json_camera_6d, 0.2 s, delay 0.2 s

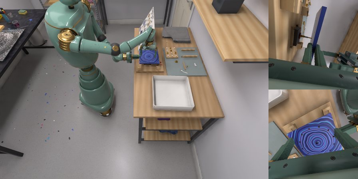R 120 -297 1218, 2 58 82, -97 -18 15, 110. L 50 -306 1323, 100 -3 1, -1 -58 -81, 9. Base. Camera 1797, -2 -58 -82
{"right": {"position": [0.120, -0.297, 1.218], "rotation": [-0.238, 0.794, -0.559, -0.971, -0.185, 0.151], "gripper": 0.110}, "left": {"position": [0.050, -0.306, 1.323], "rotation": [-0.029, -0.813, 0.581, -0.009, -0.581, -0.814], "gripper": 0.009}, "base": [0.000, 0.000, 0.000]}

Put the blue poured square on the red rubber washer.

{"right": {"position": [0.119, -0.297, 1.218], "rotation": [-0.238, 0.794, -0.559, -0.971, -0.184, 0.151], "gripper": 0.110}, "left": {"position": [0.046, -0.302, 1.326], "rotation": [-0.037, -0.813, 0.581, -0.008, -0.581, -0.814], "gripper": 0.000}, "base": [0.000, 0.000, 0.000]}
